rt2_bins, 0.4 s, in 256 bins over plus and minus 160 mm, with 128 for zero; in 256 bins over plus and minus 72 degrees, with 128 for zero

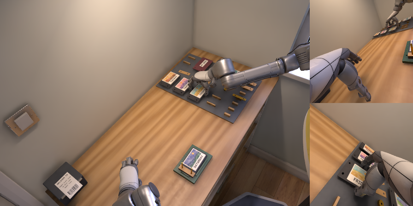R 490 -466 30, 2 -1 -100, 95 -32 2, 66, tips 12 10 134, 25 92 135, 7 92 135, -10 44 68. L 610 85 67, 5 -33 -94, -53 79 -31, 104, tips 9 10 133, 25 -112 135, 6 -113 135, -11 -113 131. Base. Camera 342 416 956, 28 -60 -75, -94 -33 -9

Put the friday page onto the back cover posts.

0 128 128 131 128 128 128 128 128 128 128 128 127 128 128 128 128 128 129 125 128 128 128 128 128 128 0 128 128 128 128 128 128 128 128 128 128 128 128 128 128 128
